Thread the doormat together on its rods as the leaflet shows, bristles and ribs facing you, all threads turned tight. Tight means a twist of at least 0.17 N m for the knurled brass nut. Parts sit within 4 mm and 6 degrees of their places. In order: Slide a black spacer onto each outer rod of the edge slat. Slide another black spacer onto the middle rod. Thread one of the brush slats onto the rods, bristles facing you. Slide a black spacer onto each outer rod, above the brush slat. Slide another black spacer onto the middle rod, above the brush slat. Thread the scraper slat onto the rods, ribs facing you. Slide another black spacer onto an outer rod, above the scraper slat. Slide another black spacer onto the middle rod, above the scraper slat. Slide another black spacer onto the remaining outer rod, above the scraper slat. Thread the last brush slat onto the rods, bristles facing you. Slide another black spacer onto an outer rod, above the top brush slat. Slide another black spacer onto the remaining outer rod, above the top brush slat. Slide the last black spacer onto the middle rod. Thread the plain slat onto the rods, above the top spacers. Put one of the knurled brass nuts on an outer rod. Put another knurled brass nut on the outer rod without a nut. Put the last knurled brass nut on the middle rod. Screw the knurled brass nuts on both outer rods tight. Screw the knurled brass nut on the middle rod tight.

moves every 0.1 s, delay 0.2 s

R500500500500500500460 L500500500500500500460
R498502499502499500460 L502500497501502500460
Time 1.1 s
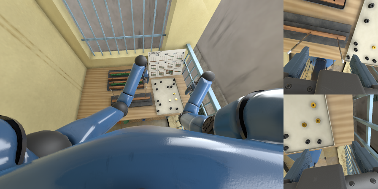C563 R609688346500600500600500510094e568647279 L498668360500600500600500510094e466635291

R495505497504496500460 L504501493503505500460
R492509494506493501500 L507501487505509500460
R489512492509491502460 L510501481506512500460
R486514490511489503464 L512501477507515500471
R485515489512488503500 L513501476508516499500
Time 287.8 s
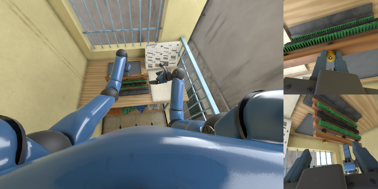C563 R522660365445573540442501419094e552651269 L463679387500600500406500535021e453624308

L500499500500524500500
L500499500500544500500
L500499500500552500500
L500499499500554500500
L500499499500555500500
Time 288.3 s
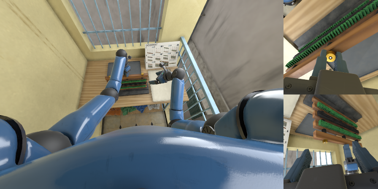C563 R522660365445573540442501419094e552651269 L463679387500600500438500579021e453624307

L500499500500555500500
L500499500500554500500
L500499499500554500500
L500499499500555500500
L500499500500555500500
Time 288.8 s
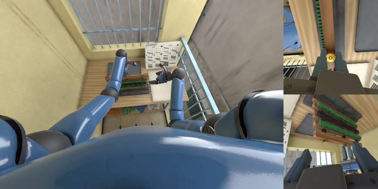C564 R522660365445573540442501419094e552651269 L463679387500600500537500593021e453624307

L500499500500555500500
L500499499500554500500
L500499499500554500500
L500499500500555500500
L500499500500555500500
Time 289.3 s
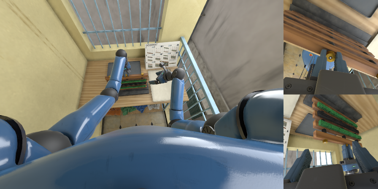C564 R522660365445573540442501419094e552651269 L463679387500600500599500516021e453624307

L500499499500554500500
L500499499500554500500
L500499499500555500500
L500499499500555500500
L500499499500554500500
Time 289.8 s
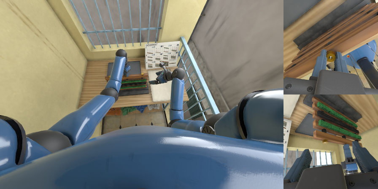C564 R522660365445573540442501419094e552651269 L463679387500600500563500423021e453623308

L500499500500554500500
L500499500500555500500
L500498499500555500500
L500498499500554500500
L500498500500554500500
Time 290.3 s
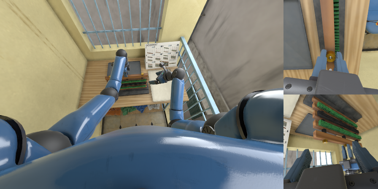C564 R522660365445573540442501419094e552651269 L463679387500600500465500406021e453623308

L500498500500555500500
L500498499500555500500
L500498499500551500500
L500498499500531500500
L500498499500511500500
